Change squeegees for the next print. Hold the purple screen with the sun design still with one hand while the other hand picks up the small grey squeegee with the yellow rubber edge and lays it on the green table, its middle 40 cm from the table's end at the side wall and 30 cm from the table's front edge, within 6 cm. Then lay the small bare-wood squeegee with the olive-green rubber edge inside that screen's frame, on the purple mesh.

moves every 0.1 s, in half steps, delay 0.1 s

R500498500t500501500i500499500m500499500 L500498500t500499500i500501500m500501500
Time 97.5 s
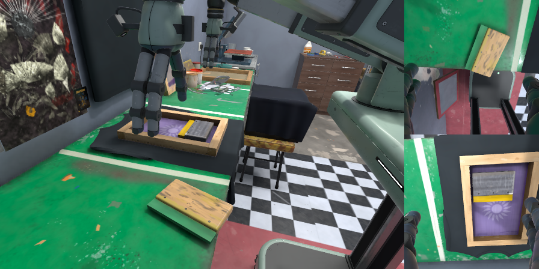C528 R513535467500600500474500403126t500425646i512574647m488574647e534482456 L487534333500600500526500596126t500575645i512426647m488426647e511481330

R496504502t500512500i500488500m500488500 L502506520500508500500t500497501i500502501m500502501
R488512505499500504500 L507518550500520500500t500493503i500505502m500505502
R477524509499500507500t500510499i500490499m500490499 L510532584502532501500t500499500i500501500m500501500
R470532514499500510500t500507499i500490499m500490499 L512542607500540503500t500502499
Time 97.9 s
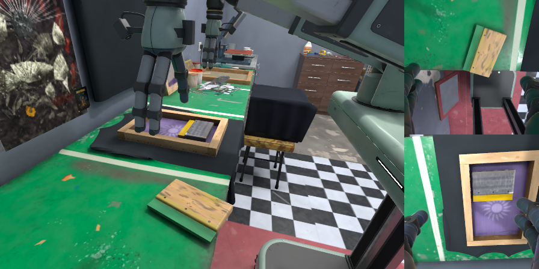C528 R512537467499600500474499403109t500436646i512562647m488562647e534482456 L488536338500600500533500594125t500571647i512429648m488429648e511482333

R463540516499500510500t500506500i500489500m500489500 L513546618502546504500t500503498
R459544518499500510500t500506500i500488500m500488500 L515546622503548503500
R456546518498500512500t500506500i500488500m500488500 L515546622503548503500
R456548518500500513500t500507500i500488500m500488500 L513548621503548503500
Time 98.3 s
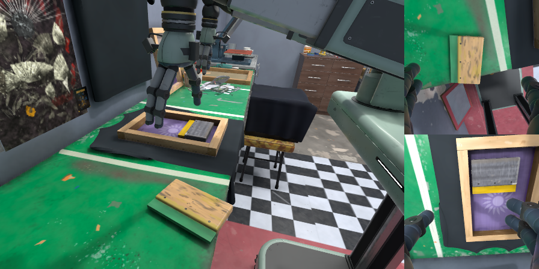C528 R504545471492600499474497403086t500445646i512548647m488548647e530490459 L490545361498600501560500580126t500573645i512428647m488428647e514490352

R456548518498502514500t500508500i500488500m500488500 L513548621502546501500
R456548518498502514500t500509500i500488500m500488500 L513546621503546503500
R455548517500500513500t500509500i500489500m500489500 L515546622504546501500
R456548518500500513500t500509500i500495500m500495500 L515546622504548501500
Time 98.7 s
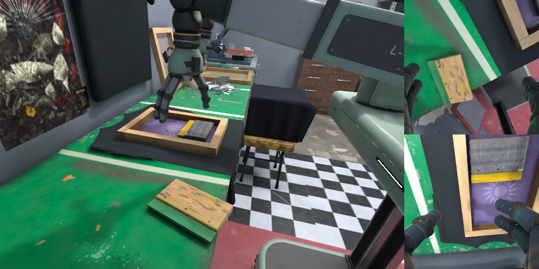C528 R496554474485599498474494404062t500455646i512534647m488534647e527497463 L493554383498600503580500560126t500573645i512428647m488428647e516497369

R455548517500500513500t500509500i500496500m500496500 L513548621504548501500
R456548518500502513500t500512500 L513548621503548503500
R456548518500502513500t500503499i500496499m500496499 L514546619503546503500
R456548518497502513500t500510498i500490498m500490498 L513546621504546501500
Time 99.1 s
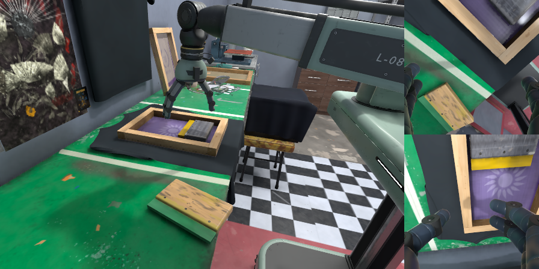C528 R489562477478598498474492404048t500465646i512530647m488530647e524503465 L495562402498600504593500537126t500573645i512428647m488428647e516503382

R456548518497500513500t500503500i500498500m500498500 L513546621504546501500
R456548518500500513500t500511498i500495499m500495499 L513548621503548500500
R457550516500502513500t500500501i500505501m500505501 L515548622503548500500
R460550516500502513500 L514548619503548500500
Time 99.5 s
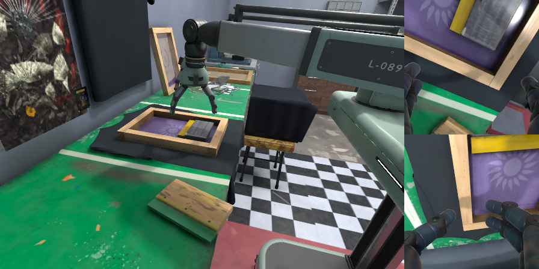C528 R480572480470595497474489404034t500473644i512525646m488525646e519514469 L497571426500600506600500506126t500573645i512428647m488428647e516511405

R461552515498502512500 L513552618504546501500
R466554513499500510500 L513558615506544500500
R474554509499500507500t500499500 L511566593504536498500
R482550506 L508572559503522500500
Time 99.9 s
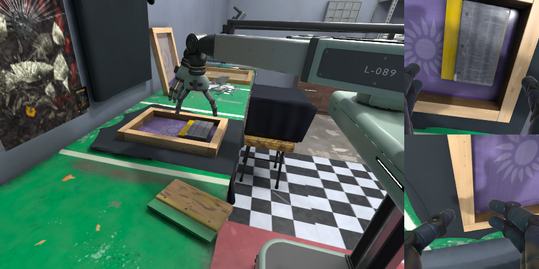C528 R474580483465594496474486404042t500470645i512529646m488529646e517521472 L499580444502600508598500481126t500573645i512428647m488428647e516518419

R492544504500502503500 L502558525502510501500
R497538500 L502532507502504501500
R501526498
R501512498
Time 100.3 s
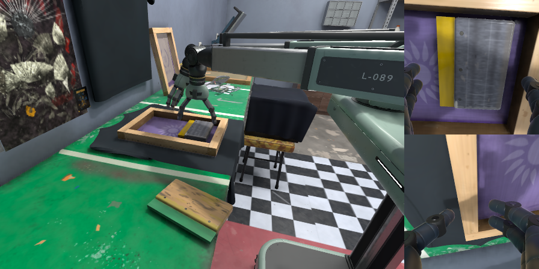C528 R472588483464593496474486405043t500469645i512529646m488529646e516529473 L500589449502600508597500474126t500573645i512428647m488428647e516527426

hold
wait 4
R500496497 L500496497
hold
hold
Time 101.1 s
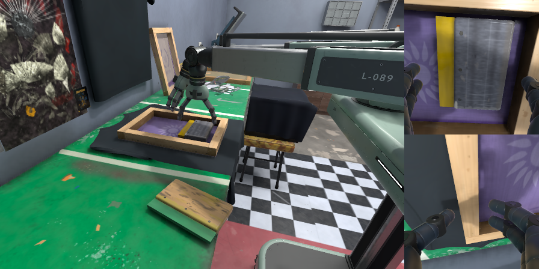C528 R472589483463593496474486405043t500469645i512529646m488529646e516530473 L500589449502600508597500474126t500573645i512428647m488428647e516527425

hold
R498522499500498500500 L500520500
R497544500t500506500i500494500m500494500 L500542500
R499556502t500502500i500498500m500498500 L500554500
R499548502t500510498i500493499m500493499 L499548502
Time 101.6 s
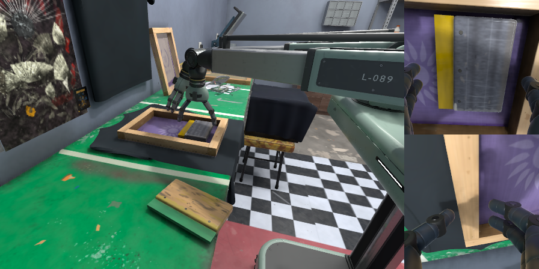C528 R472593483464593496474486404041t500471645i512528646m488528646e515533473 L500592449502600508597500474126t500573645i512428647m488428647e515529426

R501530498t500505500i500495500m500495500 L500538500
L500526500
Rt500498501i500496501m500496501 L501514498
Rt500506498i500496499m500496499 L501506498
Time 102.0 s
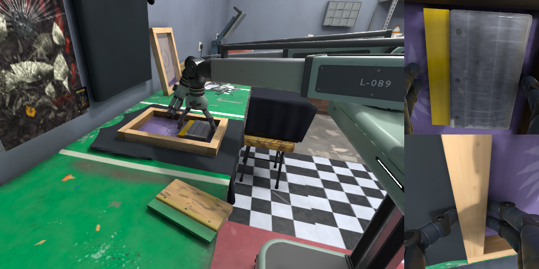C528 R472599484464593496474486404029t500476645i512522646m488523646e515539473 L500600450502600508597500474126t500573645i512428647m488428647e515536426

Rt500515495i500490497m500490497
Rt500520492i500487495m500487495 Lt500495500i500505500m500505500
Rt500517494i500489496m500488496 Lt500494500
Ri500488496m500487496 Lt500495500i500504500
Ri500489496m500488496 Lt500496500i500504500m500504500
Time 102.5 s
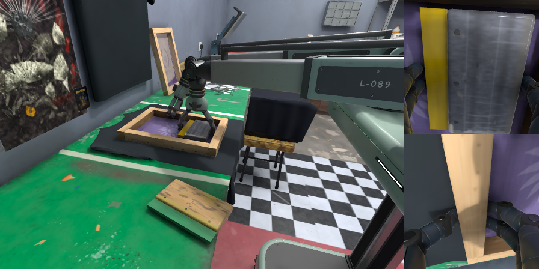C528 R472600483464593496474486404025t500478645i512520646m488521646e515539473 L500601449502600508597500474116t500567645i512434647m488434647e515537426

Rt500515495 Li500504500m500504500
Ri500490497 Lt500502500i500504499m500504499
Rt500514496m500489497 Li500504499m500504499
Lt500496501i500502500m500502500
Lt500484503i500509502m500509502
Rt500513496i500491497m500490497 Lt500474503i500516503m500516503
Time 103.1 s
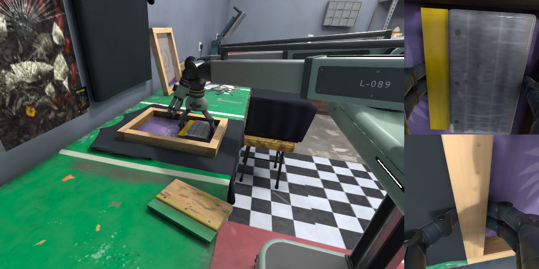C528 R472599483464593496474486404025t500478645i512520646m488521646e515539473 L500601450502600508597500474113t500568645i512438646m488438646e515537426

Rt500512496 L501496498t500473503i500521503m500521503
Ri500492497m500491497 L500486497t500472501i500523502m500523502
R501498498t500511496 L500474497
L498456499
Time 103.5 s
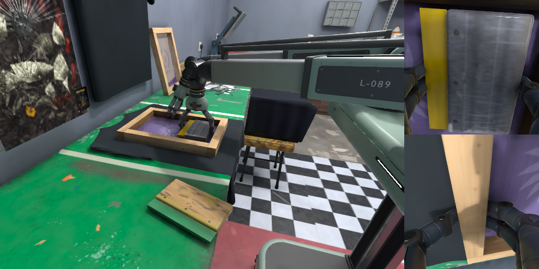C528 R472599483464593496474486404025t500478645i512520646m488521647e515539473 L500600449502600508597500474109t500564646i512438647m488438647e516535426

Ri500492498 L500444500
L500434500
L501432498
L501450498
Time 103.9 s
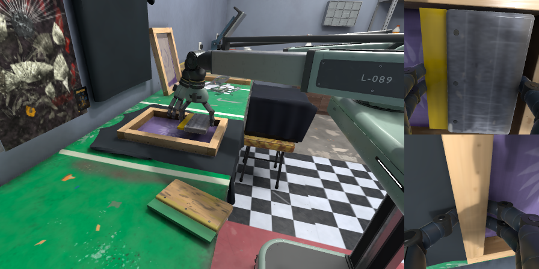C528 R472600483464593496474486404025t500478645i512520646m488521646e515539473 L500591449502600508597500474109t500564646i512438647m488438647e515529426

hold
hold
hold
L486494473500490500500
L468494444500480500500
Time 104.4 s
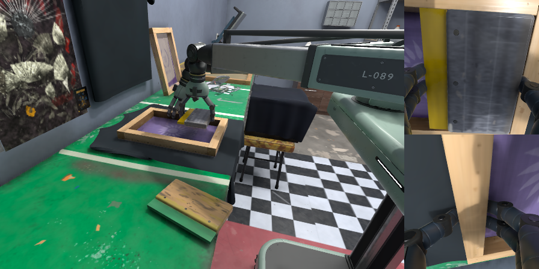C528 R472600483464593496474486404025t500478645i512520646m488521646e515539473 L500587449502600508597500474109t500564645i512438647m488438647e516524426

L450492413500468500500
L440492400501462498500
L437490392500458500500
L437490389500458500500
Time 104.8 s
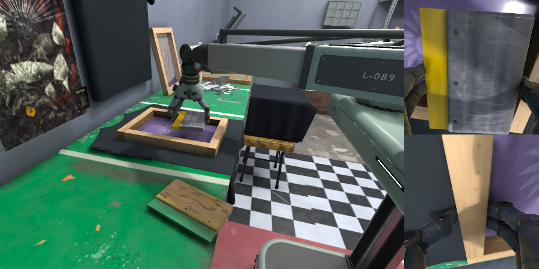C528 R472600483464593496474486404025t500478645i512520646m488521647e515539473 L491586435501600509600500493109t500564646i512438647m488438647e508524410

L435490388500458500500
L435490388500458500500
L434490389500458500500
L435490390499458502500
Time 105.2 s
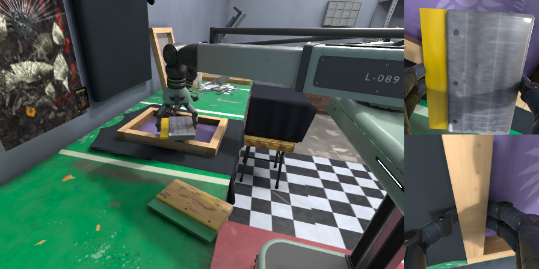C528 R472600483464593496474486404025t500478645i512520646m488521646e515539473 L481585418499600509599500516109t500564646i512438647m488438647e502523398

L437492389499458502500
L437492389498458499500
L435492388498456499500
L434490389500456500500
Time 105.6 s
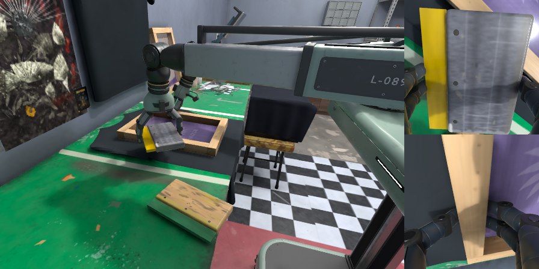C528 R472600483464593496474486404025t500478645i512520646m488521646e515539473 L469584399496600508591500541109t500564646i512438647m488438647e494522382

L434490389499458502500
L437490389499458502500
L437494389500458500500
L437500389500458500500
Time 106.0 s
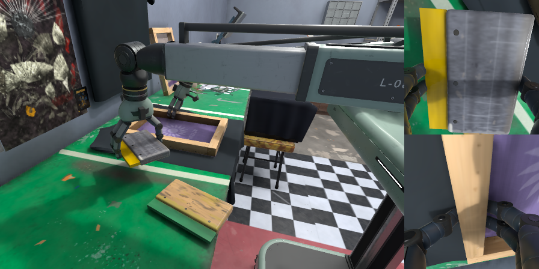C528 R472600483464593496474486404025t500478645i512520646m488521646e515539473 L458583379495600507578500563109t500564646i512438647m488438647e484521366

L437518395500460500500
L444538405499464502500
L462562434499474502500
L480574462
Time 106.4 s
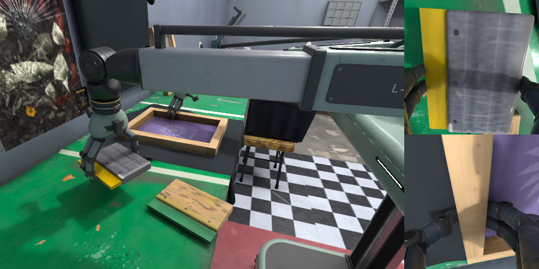C528 R472600483464593496474486404025t500478645i512520646m488521646e515539473 L446586361493600505560500580109t500564646i512438647m488438647e475524352

R500498500 L493572486500494500500
L500558494
L501542498
L501530498t500479503i500517502m500517502
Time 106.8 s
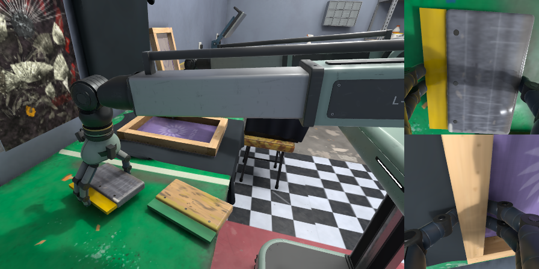C528 R472600483464593496474486404025t500478645i512520646m488521646e515539473 L444598356493600505554500584109t500564645i512438647m488438647e472534348

Lt500493501i500506501m500506501
L500506500t500501500i500499500m500499500
R501498498 Lt500503500i500497500m500497500
Lt500504500i500495500m500495500
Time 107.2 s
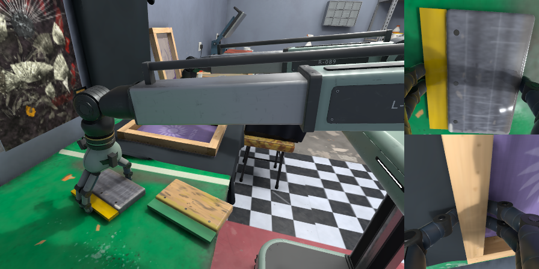C528 R472600483464593496474486404025t500478645i512520646m488521646e515539473 L444603356493600505554500584113t500567645i512437647m488437647e472538348

Lt500507500i500490500m500490500
Li500493500m500493500
hold
hold
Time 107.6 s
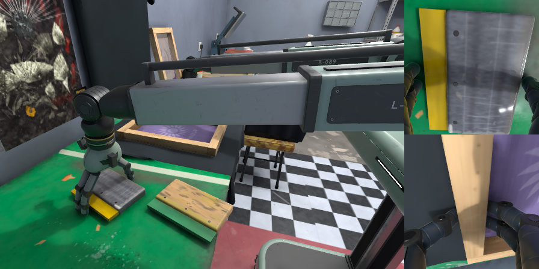C528 R472600483464593496474486404025t500478645i512520646m488521646e515539473 L444603356493600505554500584126t500574645i512427647m488427647e472538348

Lt500499501
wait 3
Rt500506499i500496499m500496499 L503468500
Rt500499500i500499500m500499500 L506436500
Rt500498500i500502500m500502500 L525410495502500501500
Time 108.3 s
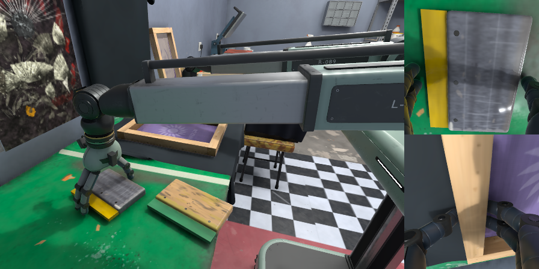C528 R472600483464593496474486404026t500477645i512520646m488521647e515539473 L444600356493600505554500584126t500573646i512428647m488427647e472537348

Rt500496500i500504500m500504500 L553408487502500501500
Rt500493500i500509500m500508500 L588428480502500504500
R500496500 L614454476502498504500
R500482500 L630478473503498505500
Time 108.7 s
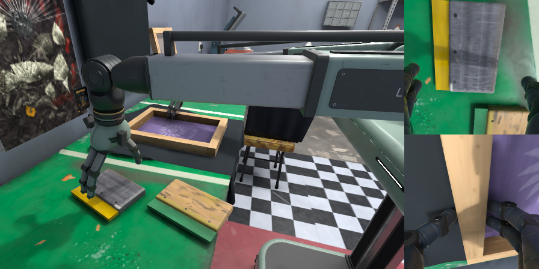C528 R472600483464593496474486404038t500471646i512526647m488527647e515539473 L454586354491599506554500584126t500573646i512428647m488427647e481525346

R500464500t500499500 L634488472
R502436501 L635492470505500504500
R503414505 L634496472503500503500
R510398513500502500500 L634502472502500504500
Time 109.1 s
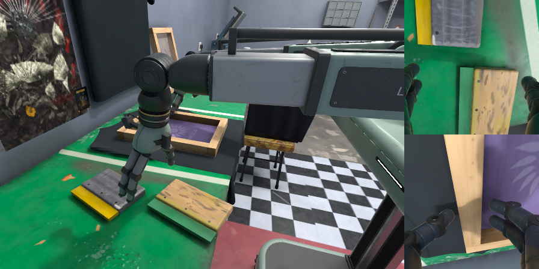C528 R472593483464593496474486404043t500469646i512530647m488529647e515535473 L477584349488599508554500584126t500573646i512428647m488427647e506522340

R515394523 L624514474502498504500
R516404527500504500500 L592534481
R515422526 L554550488
R510452519 L519542496
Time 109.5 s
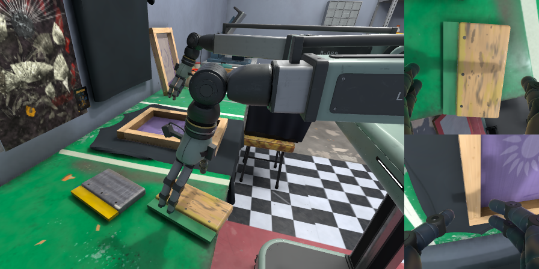C528 R474575487463593497473486405043t500469646i512530647m488530647e517520475 L497587345485598509553500585126t500573646i512428647m488427647e529524335

L506522500
L500504500
hold
hold
L500520500502502501500
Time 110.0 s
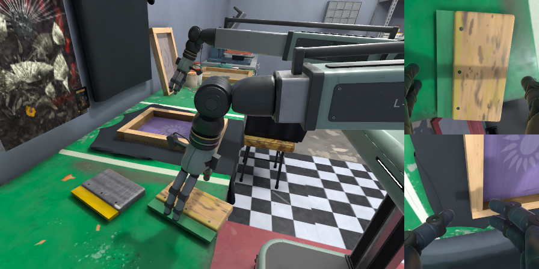C528 R475571489463593497472486405043t500469646i512530647m488530647e518515477 L498592345486599509553500585126t500573646i512428647m488427647e531528334

L500538500
L500548500
L500542500
L500534500
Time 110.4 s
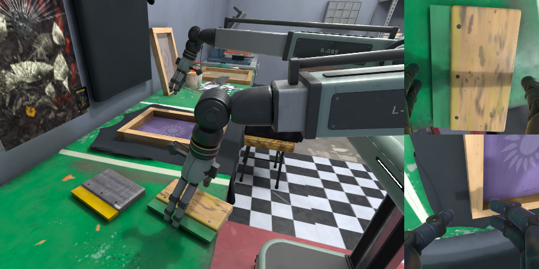C528 R475571489463593497472486405043t500469646i512530647m488530647e518515477 L498598345485598509554500584126t500573646i512428647m488427647e531532334

L500526500
L500514500
hold
hold
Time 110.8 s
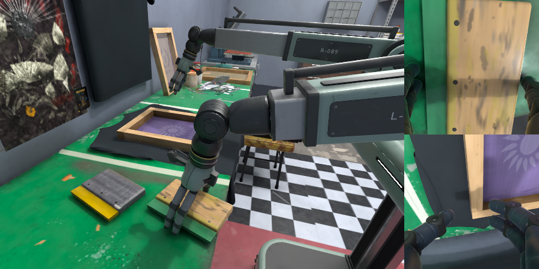C528 R475571489463593497472486405043t500469646i512530647m488530647e518515477 L498602345485598509554500584126t500573646i512428647m488427647e531537334

Lt500496500i500505500m500505500
hold
Li500504500m500504500
Lt500497500i500504500m500504500
Li500504500m500504500
Lt500497500i500504500m500504500
Lt500497500i500504500m500504500
Li500499500m500501500
Lt500493501i500506501m500506501
Lt500482503i500514502m500514502
Lt500474503i500522503m500522503
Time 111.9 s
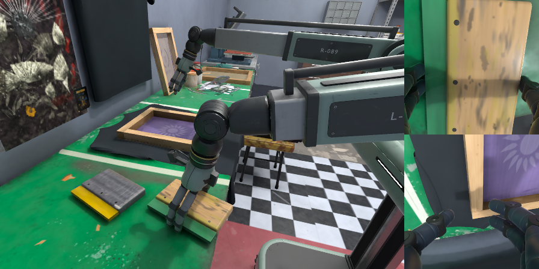C528 R475571489463593497472486405043t500469646i512530647m488530647e518515477 L498602345485598509554500584111t500565646i512437647m488437647e531537334

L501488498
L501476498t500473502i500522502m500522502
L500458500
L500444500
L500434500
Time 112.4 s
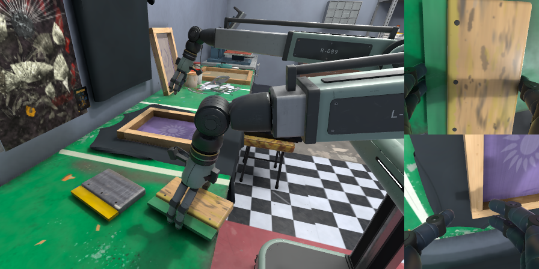C528 R475571489463593497472486405043t500469646i512530647m488530647e518515477 L498598345485598509554500584108t500564647i512440648m488438647e532532334

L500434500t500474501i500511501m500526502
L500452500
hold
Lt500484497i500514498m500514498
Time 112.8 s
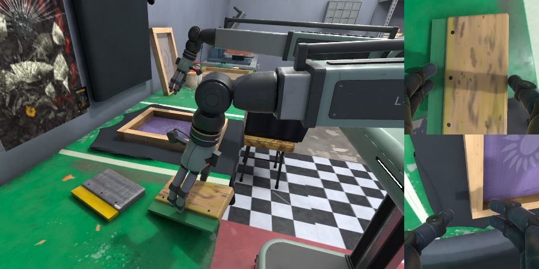C528 R475571489463593497472486405043t500469646i512530647m488530647e518515477 L498589345485598509554500584078t500547648i512452649m488452649e532526334

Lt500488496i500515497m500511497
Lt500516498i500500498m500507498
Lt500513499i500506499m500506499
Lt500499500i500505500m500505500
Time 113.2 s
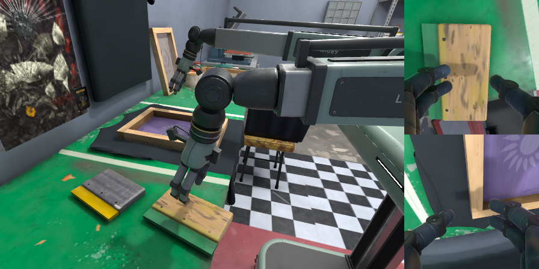C528 R475571489463593497472486405043t500469646i512530647m488530647e518515477 L498588345485598509554500584057t500540646i512463647m488469646e532525334

Lt500495500i500505500
Lt500505500i500487500m500483500
Lt500521500i500473500m500469500
Lt500531500i500465500m500460500
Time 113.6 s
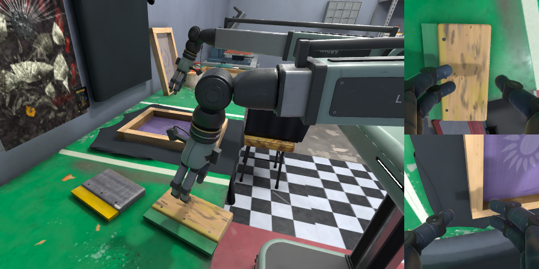C528 R475571489463593497472486405043t500469646i512530647m488530647e518515477 L498588345485598509554500584055t500540646i512466647m488469647e532525334

Lt500526500i500471499m500470499
hold
Lt500504500
Lt500502500
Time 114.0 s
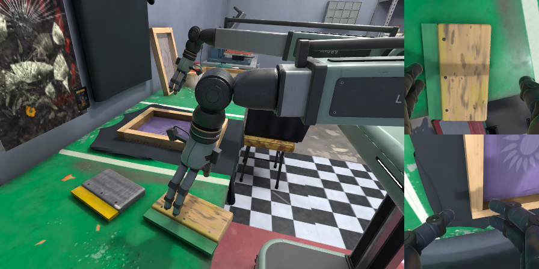C528 R475571489463593497472486405043t500469646i512530647m488530647e518515477 L498588345485598509554500584126t500572646i512429647m488429647e532525334

hold
Lt500501499
hold
hold
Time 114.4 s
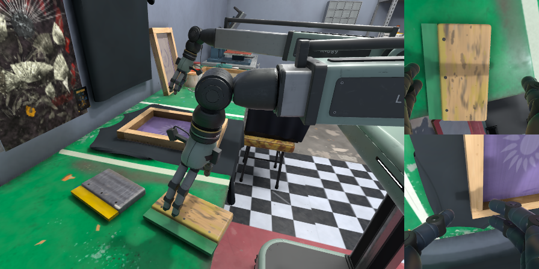C528 R475571489463593497472486405043t500469646i512530647m488530647e518515477 L498588345485598509554500584126t500573646i512427646m488428646e532525334

hold
L497514482497498495500
L494532466493494489500
L494548461492494488500
L494552466493494489500
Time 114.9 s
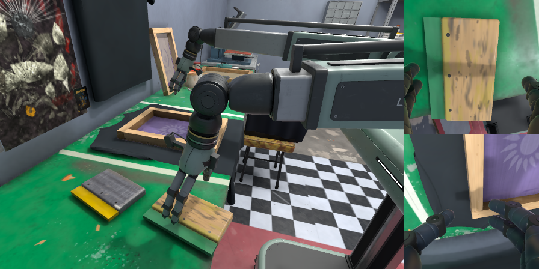C528 R475571489463593497472486405043t500469646i512530647m488530647e518515477 L498591341489599507552500585126t500574645i512427646m488428646e530527333

L498548477
L499540489
L500532497
L500524500
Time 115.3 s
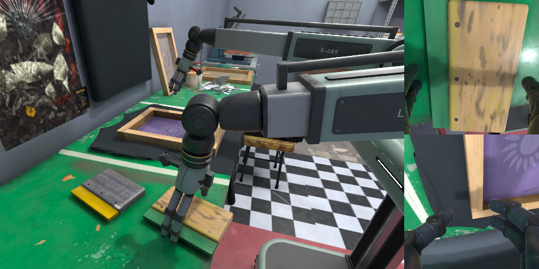C528 R475571489463593497472486405043t500469646i512530647m488530647e518515477 L497601338492600505550500586126t500574645i512427646m488428646e526535331

L502516501
hold
hold
Lt500495500i500505500m500505500
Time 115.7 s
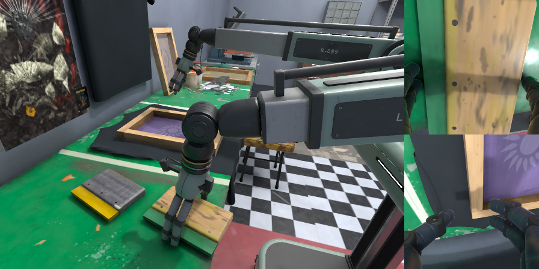C528 R475571489463593497472486405043t500469646i512530647m488530647e518515477 L497603338492600505550500586126t500572645i512429647m488429647e526537331

Lt500494500
Lt500495500i500505500m500505500
Lt500496500i500505500m500505500
Lt500497500i500505500m500505500
Lt500497500i500505500m500505500
Lt500501500i500501500m500501500
L500498500t500491503i500507502m500507502
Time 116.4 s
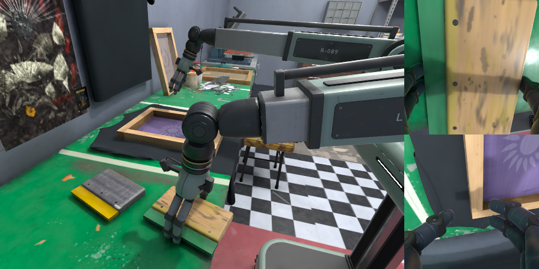C528 R475571489463593497472486405043t500469646i512530647m488530647e518515477 L497603338492600505550500586113t500566645i512436646m488436646e526537331

Lt500480504i500514503m500515503
Lt500473503i500520503m500521503
L498498499i500520502
L498490499t500473502i500521502m500522502
L500478500
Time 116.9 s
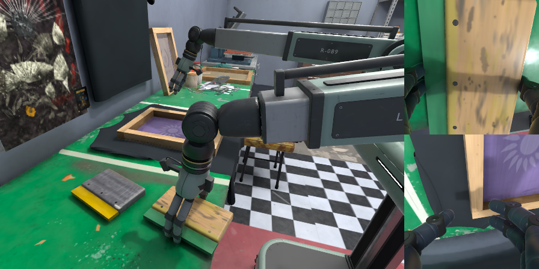C528 R475571489463593497472486405043t500469646i512530647m488530647e518515477 L497602338492600505550500586109t500564646i512438647m488437647e526536331

L500460500
L500446500
L501434498
L501430498
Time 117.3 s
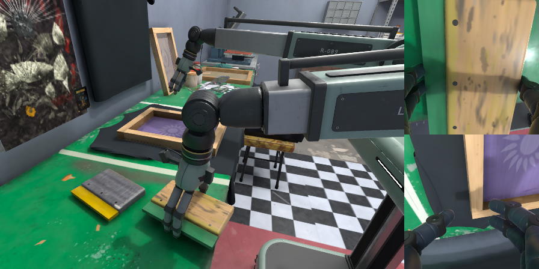C528 R475571489463593497472486405043t500469646i512530647m488530647e518515477 L497596338492600505550500586109t500564647i512437647m488437647e526532331

L501448498
hold
hold
L500496500
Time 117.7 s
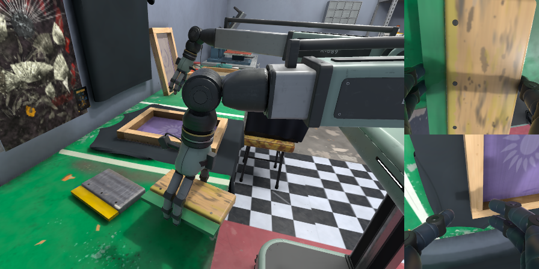C528 R475571489463593497472486405043t500469646i512530647m488530647e518515477 L497588338492600505550500586109t500564647i512437647m488437647e527525331

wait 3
L500498500
L502498501
hold
hold
L500498500
hold
hold
L499494533500498500500
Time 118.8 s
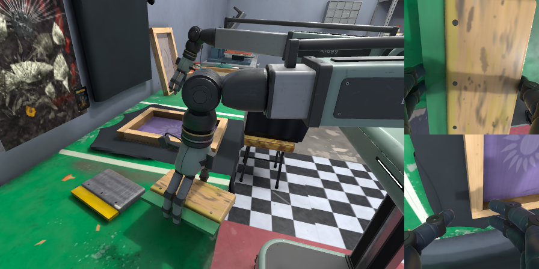C528 R475571489463593497472486405043t500469646i512530647m488530647e518515477 L497588338492600505550500586109t500564647i512437647m488437647e527525331

L497492568500496500500
L496488604500494500500
L495488621500492500500
L494486631500490500500
